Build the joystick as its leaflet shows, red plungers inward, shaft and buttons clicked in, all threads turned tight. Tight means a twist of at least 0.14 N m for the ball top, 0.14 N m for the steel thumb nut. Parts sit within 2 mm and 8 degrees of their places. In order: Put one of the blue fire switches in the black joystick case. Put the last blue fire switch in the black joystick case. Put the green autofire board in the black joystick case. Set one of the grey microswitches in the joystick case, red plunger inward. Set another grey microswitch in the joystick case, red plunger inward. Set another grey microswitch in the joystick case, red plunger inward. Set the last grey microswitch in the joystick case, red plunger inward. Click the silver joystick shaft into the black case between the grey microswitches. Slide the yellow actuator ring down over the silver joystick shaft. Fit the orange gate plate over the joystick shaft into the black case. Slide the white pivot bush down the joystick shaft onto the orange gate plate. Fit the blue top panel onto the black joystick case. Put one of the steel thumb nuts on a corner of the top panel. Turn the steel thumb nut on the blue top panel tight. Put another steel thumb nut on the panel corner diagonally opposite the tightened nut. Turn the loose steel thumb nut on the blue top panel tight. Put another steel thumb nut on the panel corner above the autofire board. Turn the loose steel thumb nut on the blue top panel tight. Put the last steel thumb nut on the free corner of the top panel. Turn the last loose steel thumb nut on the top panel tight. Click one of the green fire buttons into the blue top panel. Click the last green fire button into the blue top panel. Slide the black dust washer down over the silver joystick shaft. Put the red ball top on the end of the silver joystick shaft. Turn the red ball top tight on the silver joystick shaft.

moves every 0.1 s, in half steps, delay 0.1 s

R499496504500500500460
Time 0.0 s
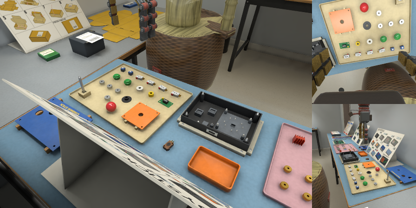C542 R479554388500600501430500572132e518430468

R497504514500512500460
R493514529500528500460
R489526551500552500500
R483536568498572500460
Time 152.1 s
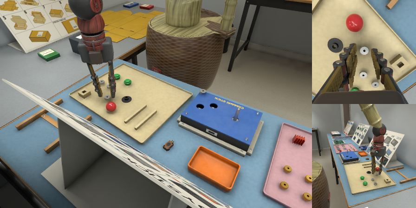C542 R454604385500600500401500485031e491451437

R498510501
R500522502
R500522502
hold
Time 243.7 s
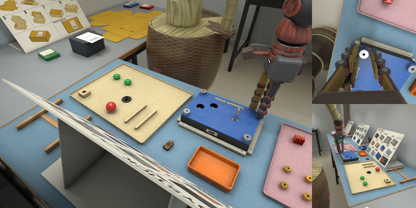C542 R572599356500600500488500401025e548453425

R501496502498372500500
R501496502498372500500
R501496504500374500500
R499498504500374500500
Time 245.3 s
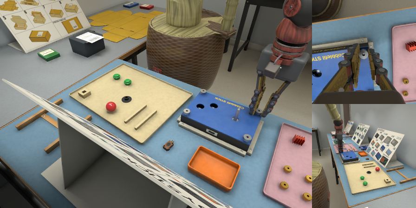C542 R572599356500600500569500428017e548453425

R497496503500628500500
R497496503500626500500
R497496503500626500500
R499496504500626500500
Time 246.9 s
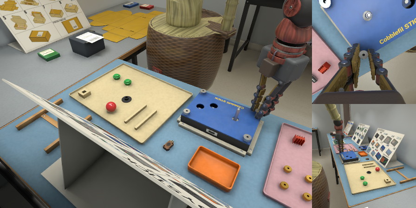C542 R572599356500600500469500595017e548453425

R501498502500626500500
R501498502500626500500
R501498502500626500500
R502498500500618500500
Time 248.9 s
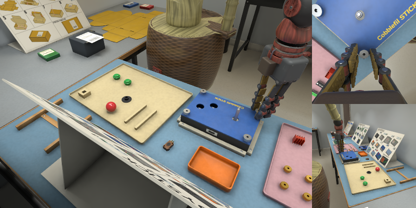C542 R572599356500600500466500594025e548453425

R500498502500374500500
R500496502500374500500
R500496502498374500500
R500496502498372500500
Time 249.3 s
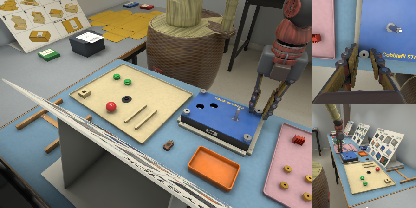C542 R572599356500600501406500533025e548453424

R499496504500372500500
R500496502500374502500
R500498502500374502500
R500498502500374500500
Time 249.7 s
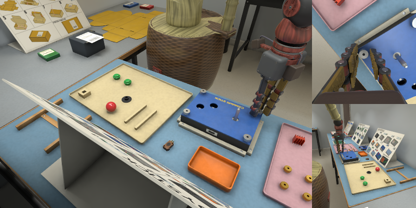C542 R572599356500600500415500447025e548453425

R500496502500374500500
R500496502500374500500
R501496502498372500500
R501496502498372500500
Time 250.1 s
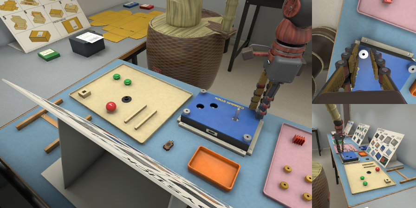C542 R572599356500600500488500401025e548453424

R501496502500374500500
R501496502500374500500
R501496502500374500500
R499496504498374500500
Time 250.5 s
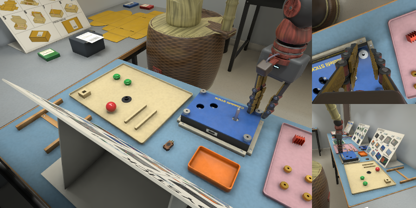C542 R572599356500600501570500429025e548454424

R499496504498374500500
R499496504500382500485
R501496502500426502500
R501498502500476500500
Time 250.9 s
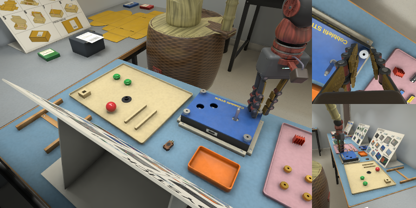C542 R572599356500600501600500505025e548453425

hold
R499496504500510500500
R500496502498550500500
R500496502498596500500
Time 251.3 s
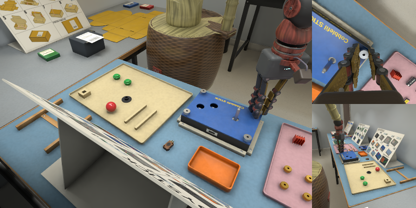C542 R572600356500600501600500503018e548454424

R500496502500622500500
R500496502500626500500
R500496502500626500500
R500496502500626500500
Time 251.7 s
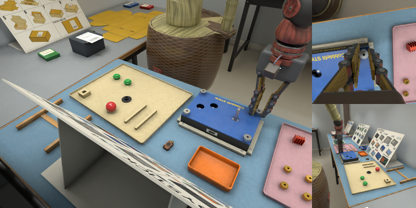C542 R572600356500600500569500428017e548454425

R500496502500628500500
R498496501500628500500
R498496501500628500500
R500496502500626500500
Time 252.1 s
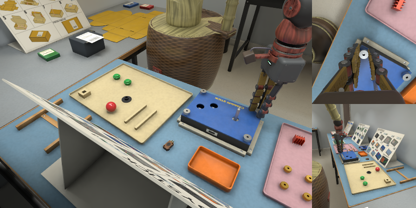C542 R572600356500600500486500401017e548454424

R499496504500626500500
R499496504500626500500
R499496504500628500500
R499496504500628498500
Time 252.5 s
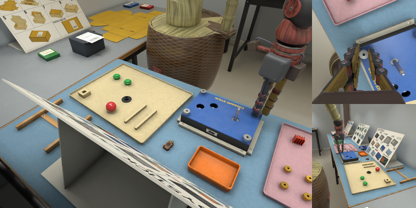C542 R572600356499600500414500449017e548454424

R499496504500626498500
R499496504500626500500
R499496504500626500500
R499496504500628500500
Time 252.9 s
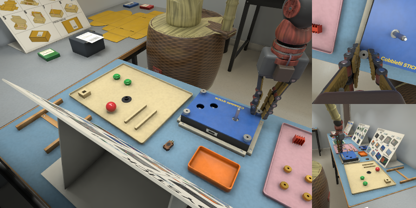C542 R572600356500600500406500535017e548454424

R501496504500628500500
R501496504500626500500
R501496504500626500500
R501496504500626500500
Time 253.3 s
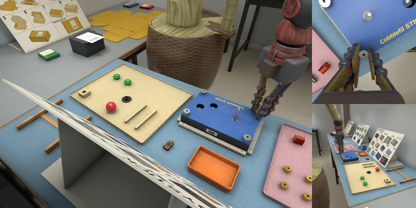C542 R572600356500600500469500595017e548454424

R501496504500628500500
R501496504500628500500
R500496502500626500500
R500496502500618500500
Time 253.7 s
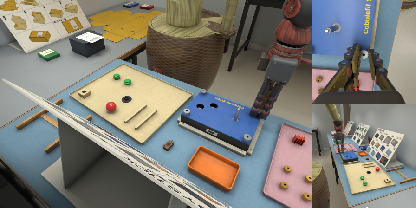C542 R572600356500600500555500584017e548454425

R500496502500576500500
R500496502500532500500
hold
hold
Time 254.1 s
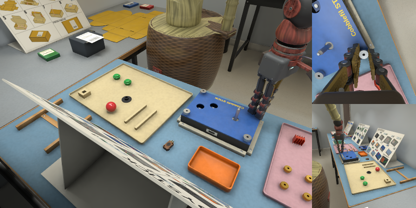C542 R572600356500600500586500551017e548454424

R501496502500494500510
R501494502500492500508
R500494502500494500500
R500494502500490500500
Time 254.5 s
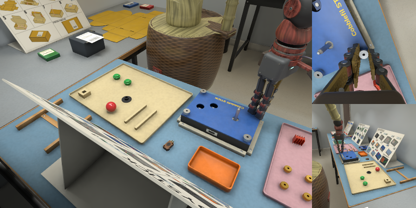C542 R572600356500600500584500554017e548454424

R500494502500450500500
R499494504500404500500
R499496504500378500500
R499498504500374500500
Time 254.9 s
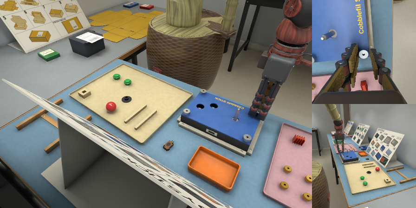C542 R572599356500600500553500585025e548453425

R499498504500374500500
R499496504500374500500
R499496504500372500500
R500496502500372500500
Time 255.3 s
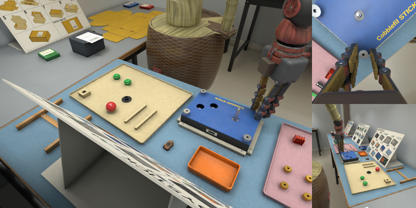C542 R572599356500600500467500594025e548453425

R500498502500374500500
R500496502500374500500
R499496504500374500500
R499496504500374500500
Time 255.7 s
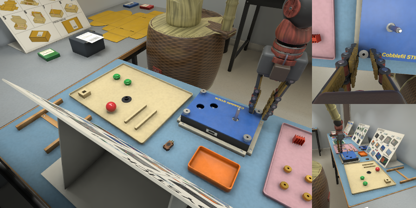C542 R572599356500600501403500522025e548453425

R500496502498374500500
R500496502498372500500
R500496502500372500500
R500498502500380502500
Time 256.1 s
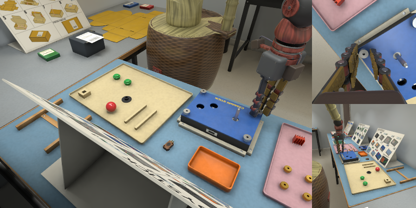C542 R572599356500600500415500447025e548453425

R502498500500414500500
R501496502500454500485
R500496502500486500500
R499496504498502500500
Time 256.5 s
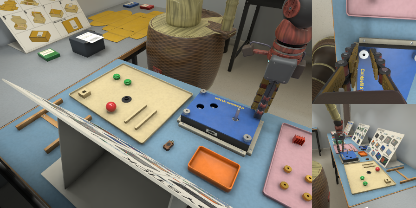C542 R572600356500600500453500412025e548454424

hold
R499496504500512500500
R501496504500552500500
R501496504500596500500
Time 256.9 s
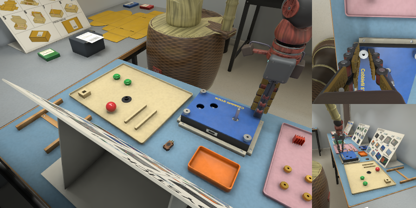C542 R572600356500600500447500415017e548453425

R501496504500620500500
R499496504500626500500
R499496504500626498500
R501496504500626498500
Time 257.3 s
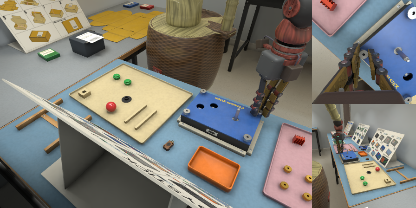C542 R572600356500600500401500483017e548453425

R501494504500628500500
R501494504500628500500
R501494502500628498500
R501494502500626498500
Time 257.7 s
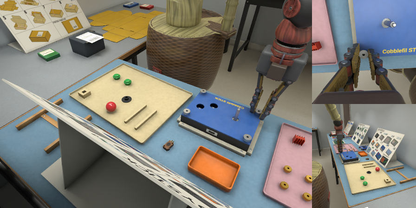C542 R572600356500600500425500566017e548453425

R501494502500626500500
R501494502500628500500
R501494502500628500500
R501494502500626500500
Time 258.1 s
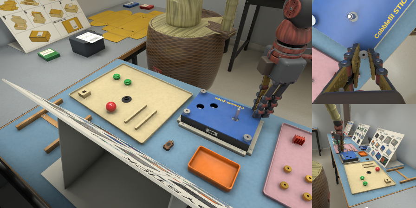C542 R572600356500600501505499600017e548454424

R500494502500618500500
R500494502500602500500
R499494504500564500500
hold
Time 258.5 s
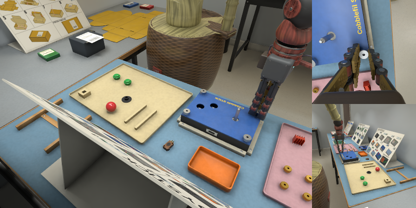C542 R572600356500600500572500570017e548454424

R501494504500508500500
hold
hold
R501494504500514500500
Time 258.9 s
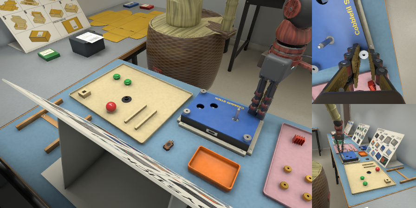C542 R572600356500600500576500565017e548454424

R501492504500526500500
R501492504500524500500
hold
hold
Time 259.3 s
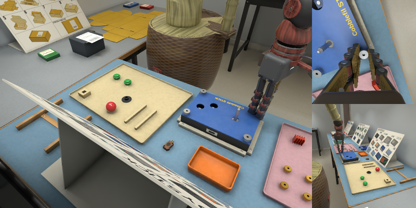C542 R572600356500600500583500556016e548454425

R501492502500502500510
R500492502500502500508
hold
hold
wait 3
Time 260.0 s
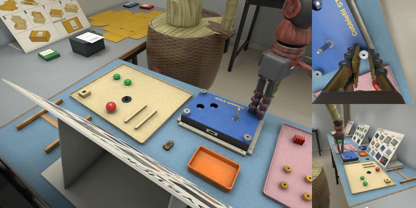C542 R572600356500600500583500555016e548454424

hold
hold
hold
hold
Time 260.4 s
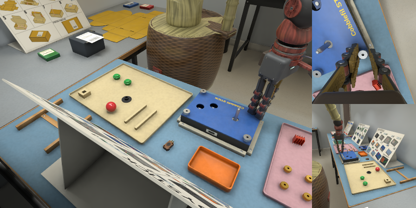C542 R573600356500600501583500555024e548454424

hold
R497472505
R490448508
R470428519
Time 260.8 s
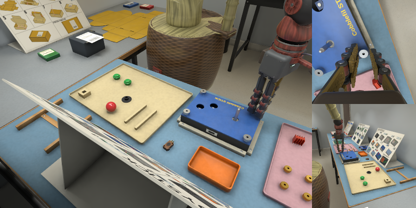C542 R572597356500600500584500555025e548453425

R444424534
R417438545
R399462551
R389484557
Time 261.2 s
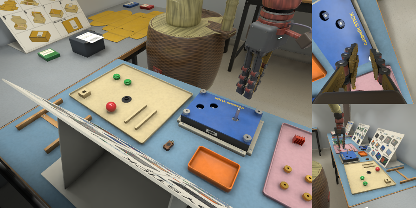C542 R559583363500600500584500555025e541444437

R389494557
R389500559
R387500559
R387498559500502502500
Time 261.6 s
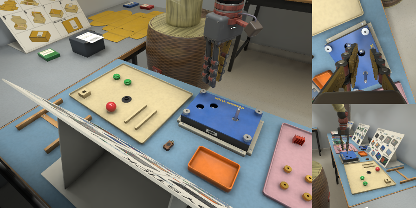C542 R534582375501600500584499555025e529438449

R387498559
R386498561
R387500559
R387500559
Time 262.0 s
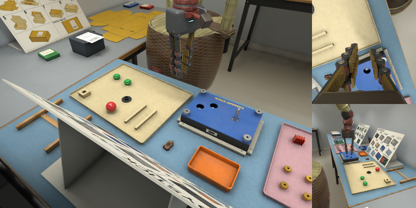C542 R514582386501600499584499554025e524436456

R387500559
R387498559
R389502559
R392514556
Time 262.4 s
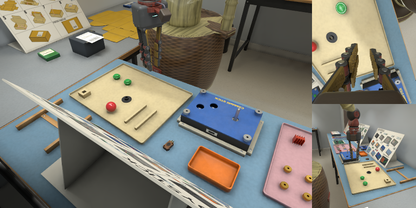C542 R491583397502600499584499554025e518435461

R398532553
R417558543
R439578532
R467578519
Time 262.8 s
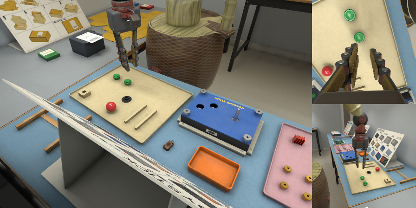C542 R472591406502600499584499554025e509437460

R485562511
R497534505
hold
hold
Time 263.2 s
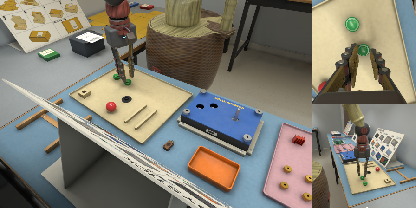C542 R469602408501600500584499554025e502443452

hold
R500510502
R500520502
R499518504
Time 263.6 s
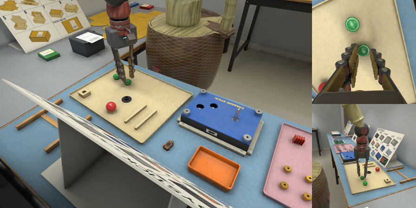C542 R469603408500600500584500554025e501444452

R500506502
R500500502500502502500
hold
R500496502500500500500
